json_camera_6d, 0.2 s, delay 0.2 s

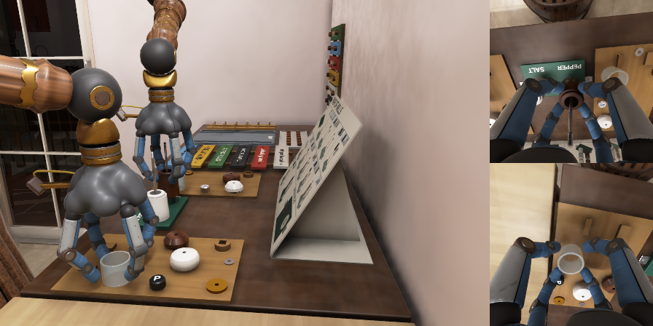R -220 169 634, 2 95 30, 66 -24 71, 64, tips 0 -42 179, 42 0 179, -1 42 179, -42 0 179. L -195 26 927, 1 95 30, -55 -25 80, 45, tips 0 32 179, 32 0 178, 0 -33 179, -33 0 178. Base. Camera 390, -1 -95 -30
{"right": {"position": [-0.220, 0.169, 0.634], "rotation": [-0.749, -0.182, 0.637, 0.663, -0.235, 0.711], "gripper": 0.064, "thumb": [0.000, -0.042, 0.179], "index": [0.042, 0.000, 0.179], "middle": [-0.001, 0.042, 0.179], "ring": [-0.042, 0.000, 0.179]}, "left": {"position": [-0.195, 0.026, 0.927], "rotation": [-0.833, 0.170, -0.527, -0.554, -0.246, 0.795], "gripper": 0.045, "thumb": [0.000, 0.032, 0.179], "index": [0.032, 0.000, 0.178], "middle": [0.000, -0.033, 0.179], "ring": [-0.033, 0.000, 0.178]}, "base": [0.000, 0.000, 0.000]}

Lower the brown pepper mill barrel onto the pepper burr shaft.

{"right": {"position": [-0.220, 0.169, 0.634], "rotation": [-0.749, -0.183, 0.637, 0.663, -0.236, 0.711], "gripper": 0.064, "thumb": [0.000, -0.042, 0.179], "index": [0.042, 0.000, 0.179], "middle": [-0.001, 0.042, 0.179], "ring": [-0.042, 0.000, 0.179]}, "left": {"position": [-0.195, 0.047, 0.934], "rotation": [-0.832, 0.173, -0.527, -0.554, -0.241, 0.797], "gripper": 0.030, "thumb": [0.000, 0.021, 0.174], "index": [0.017, 0.000, 0.172], "middle": [0.000, -0.017, 0.172], "ring": [-0.019, 0.000, 0.171]}, "base": [0.000, 0.000, 0.000]}
